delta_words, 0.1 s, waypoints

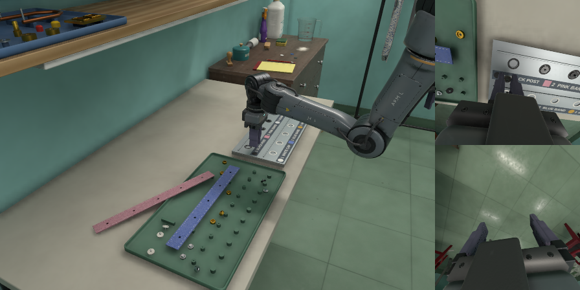R 840 581 1253, 0 100 0, 97 0 23, 94. L 126 577 968, 0 100 0, 45 0 90, 16. Base. Camera 627, 0 52 85, 100 1 0

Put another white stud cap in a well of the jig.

R right 0 L right 54 away 59 tipaway 0 close 6 B500500500
